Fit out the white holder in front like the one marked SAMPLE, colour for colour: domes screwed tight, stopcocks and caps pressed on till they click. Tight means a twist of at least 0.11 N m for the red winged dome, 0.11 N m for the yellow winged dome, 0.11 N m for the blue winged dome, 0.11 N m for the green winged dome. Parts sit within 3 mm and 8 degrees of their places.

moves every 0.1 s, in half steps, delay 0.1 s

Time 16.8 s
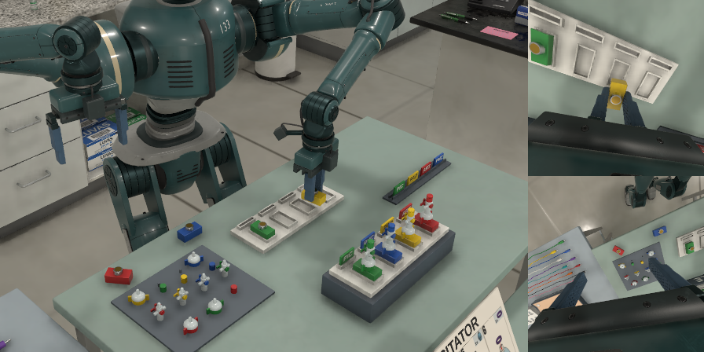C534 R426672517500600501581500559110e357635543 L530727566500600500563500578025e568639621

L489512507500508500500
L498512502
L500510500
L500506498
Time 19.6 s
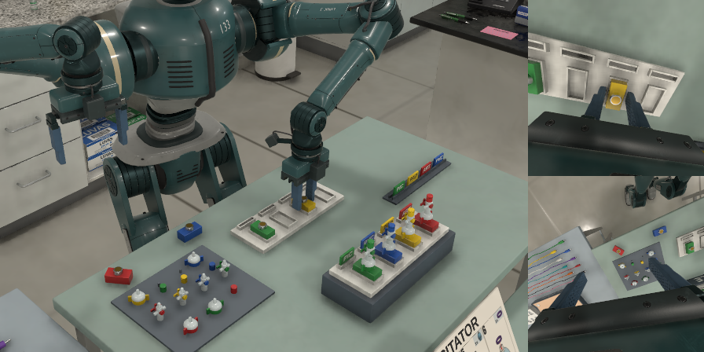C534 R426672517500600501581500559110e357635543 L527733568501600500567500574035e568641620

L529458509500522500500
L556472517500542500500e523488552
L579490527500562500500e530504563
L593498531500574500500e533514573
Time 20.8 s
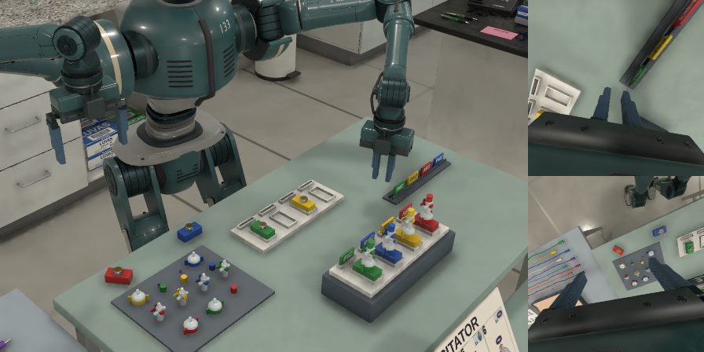C534 R426672517500600501581500559110e357635543 L578726584500600500586500450020e580647656

L537512511500532498500
L516512504500514498500
L506508501
L502504500
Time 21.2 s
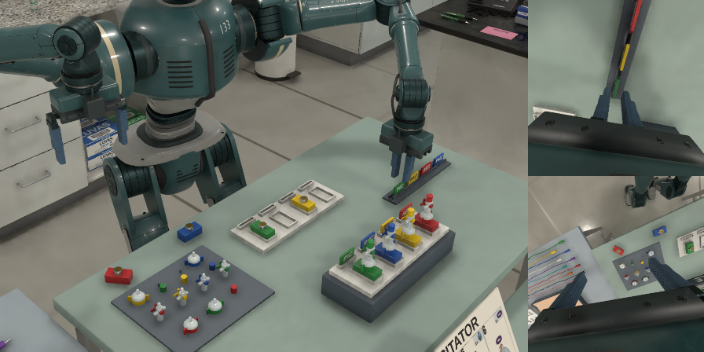C534 R426672517500600501581500559110e357635543 L585728586501600500574499433020e580649657

L500502500500500500500
hold
hold
L498506498
L498512498
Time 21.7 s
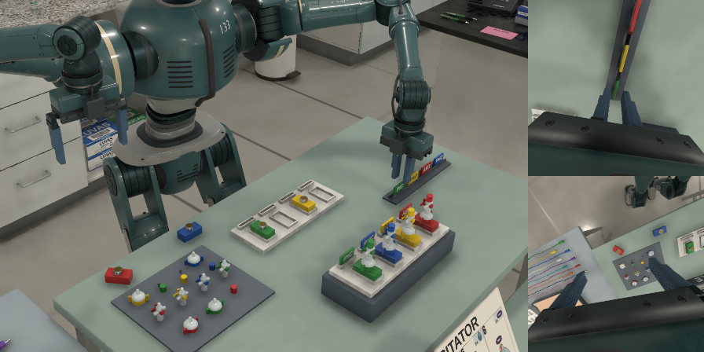C534 R426672517500600501581500559110e357635543 L585729586501600500574499433020e581649657

L498522498
L498530500500500500489e504526498
L500526500e504528500
L500516500e502514500
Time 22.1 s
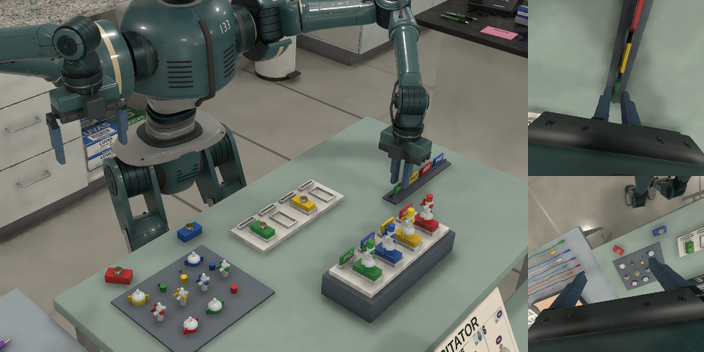C534 R426672517500600501581500559110e357635543 L584734586500600500574499433009e581653656

hold
hold
hold
L500500500500500500492
hold
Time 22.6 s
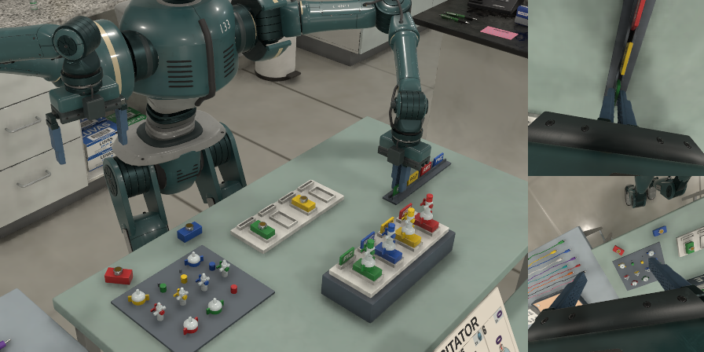C534 R426672517500600501581500559110e357635543 L584735586501600500574499433008e581653656

hold
hold
hold
hold
L500484500
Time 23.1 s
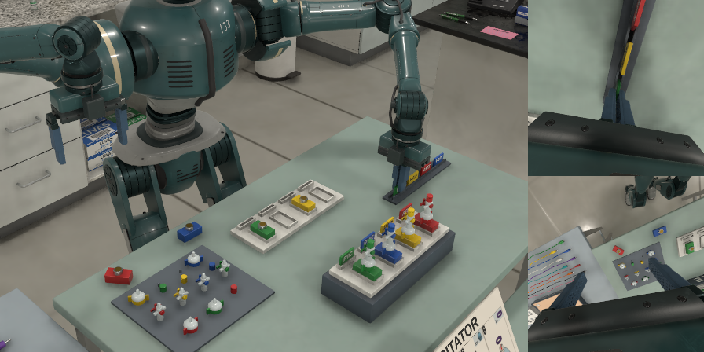C534 R426672517500600501581500559110e357635543 L584735586501600500574499433004e581653656

L494466499
L473450489
L448448479
L416466466
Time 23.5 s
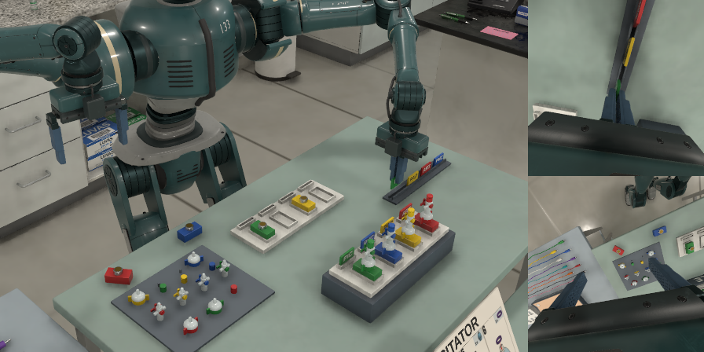C534 R426672517500600501581500559110e357635543 L579726583501600499574499433004e581650656

L393488456e493480442
L381498451e487480423
L379500451500500502500e482484419
L379500453
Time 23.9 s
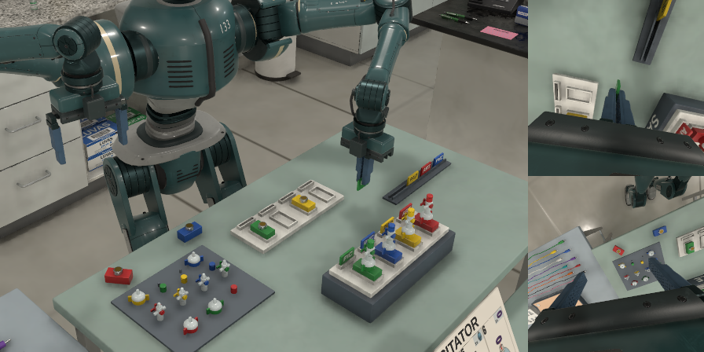C534 R426672517500600501581500559110e357635543 L555724574501600500574499433004e578646641

L379500451
L379500449
L379500451
L379500453e445494405
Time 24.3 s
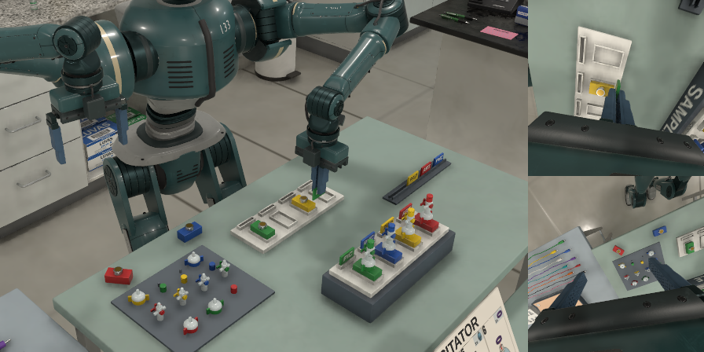C534 R426672517500600501581500559110e357635543 L529725564501600500574499433004e570645621

L379498451e435494406
L381500453e429500412
L389502454e428506422
L414504464
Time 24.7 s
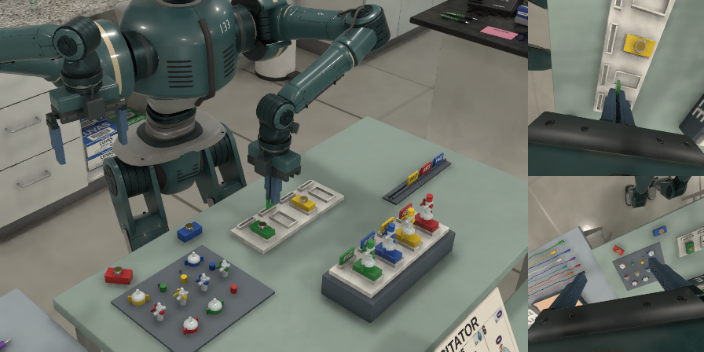C534 R426672517500600501581500559110e357635543 L507725555501600500574499433004e559645606

L439506476
L469512489
L489516495
L500516498
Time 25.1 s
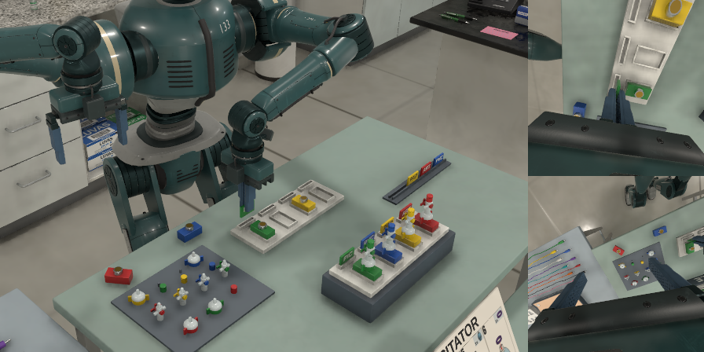C534 R426672517500600501581500559110e357635543 L495727550500600499574499433004e549647597

L500514500
L500508500
hold
hold
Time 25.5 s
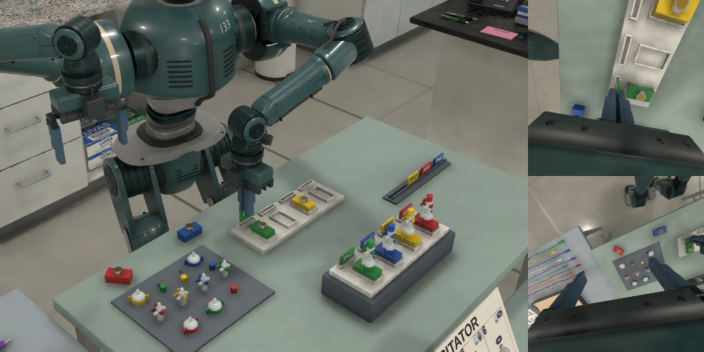C534 R426672517500600501581500559110e357635543 L495729550500600499574499433004e549648596

L500508500500502500500
L498516502
L498516502
L500512500
L500510500
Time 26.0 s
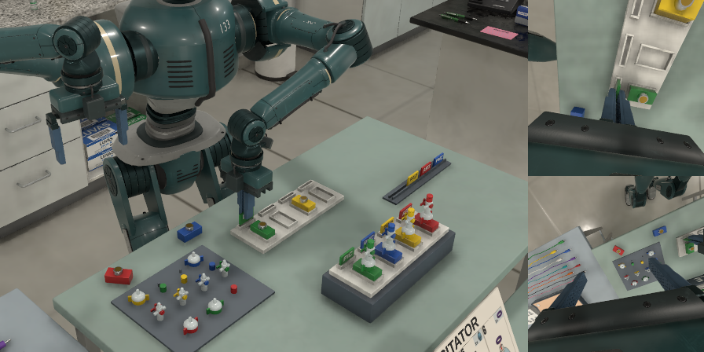C534 R426672517500600501581500559110e357635543 L495732550500600499574499432004e548650596

L500508500
L500506500
hold
hold
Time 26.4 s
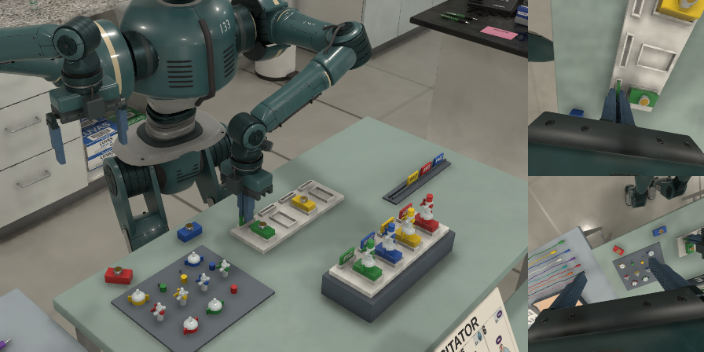C534 R426672517500600501581500559110e357635543 L495733550500600499574499432004e548651596

hold
L500504500
L500510500500500500514
L500510500500500500512
hold
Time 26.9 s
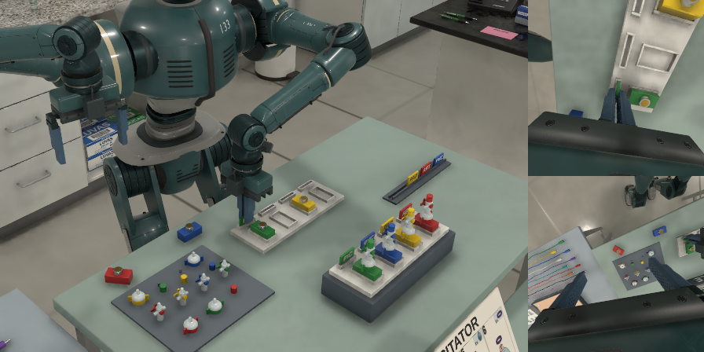C534 R426672517500600501581500559110e357635543 L495734550500600499574499432010e548651596

hold
hold
hold
L500484500
L504468502500500500504
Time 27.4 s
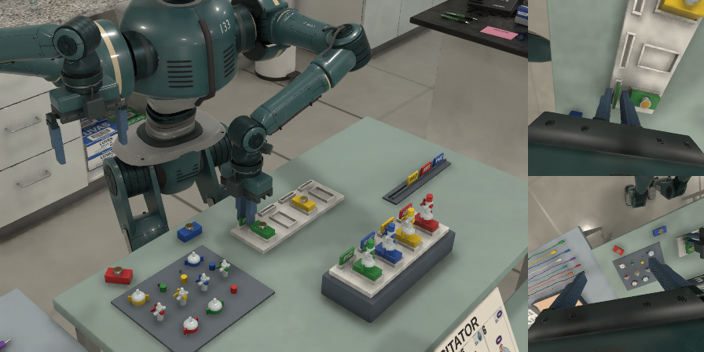C534 R426672517500600501581500559110e357635543 L495734550500600499574499432016e548651596

L521456510
L540456522
L568472540
L589490552
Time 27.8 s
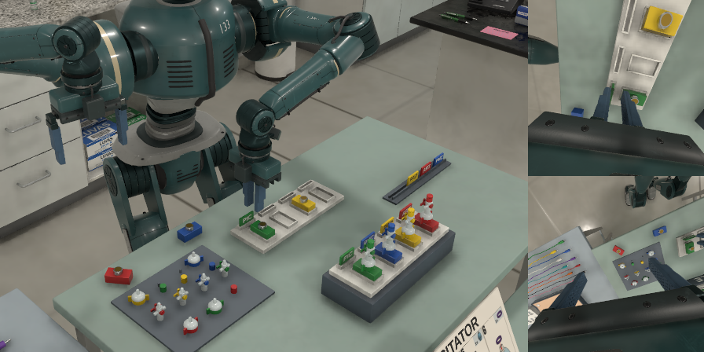C534 R426672517500600501581500559110e357635543 L503725555500600499574499432020e556646603

L602500559e568488582
L606500562
L606500562502500498500
L606500562
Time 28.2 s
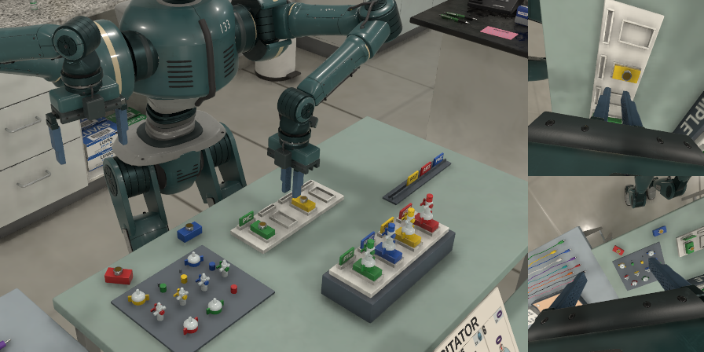C534 R426672517500600501581500559110e357635543 L526725568500600499574499432020e570644622

L606500560
L606502560e536504605
L606502560e526504602
L604500560e520510605
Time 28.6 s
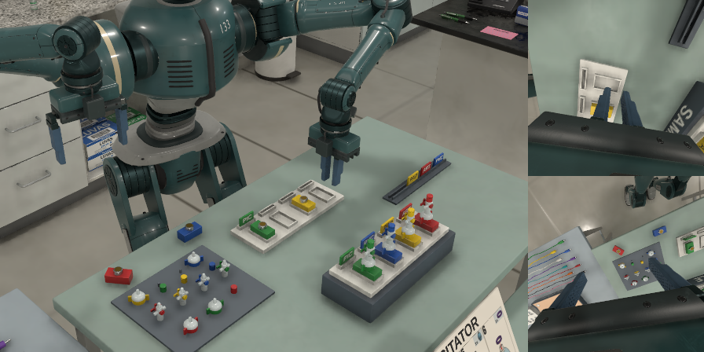C534 R426672517500600501581500559110e357635543 L548726581501600499574499432020e579645645

L606500560e514516603
L606500560e505514592
L604500560
L604500560
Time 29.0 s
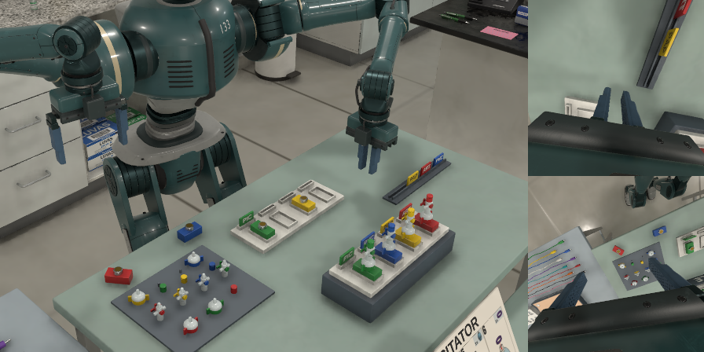C534 R426672517500600501581500559110e357635543 L571725594500600500574499432020e580649665

L606500560
L608500560
L608500560
L606500560500500498500
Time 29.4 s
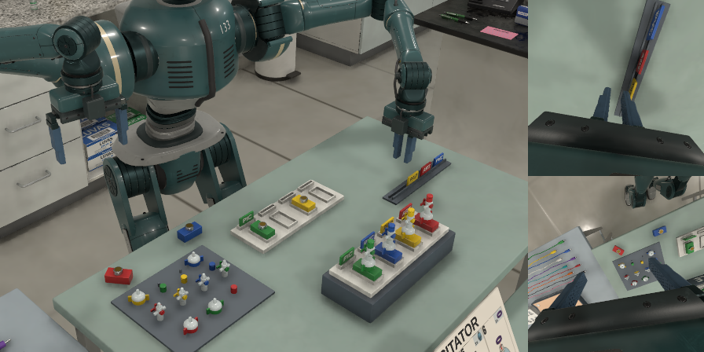C534 R426672517500600501581500559110e357635543 L594725606500600500574500432020e579654678

L600502557
L589504552
L564508538
L540512522
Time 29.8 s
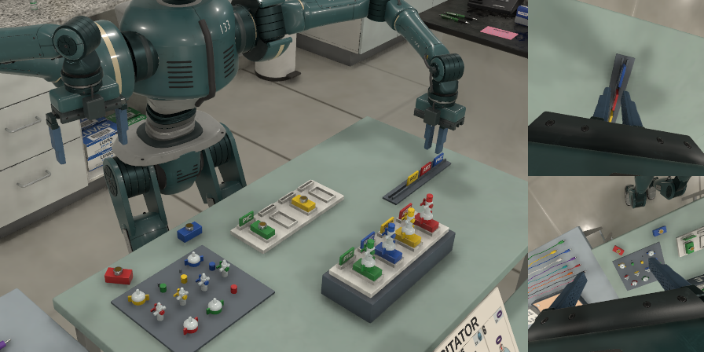C534 R426672517500600501581500559110e357635543 L612726617501600500574499432020e578656683

L519512508
L506508501
L500504500
L498504500
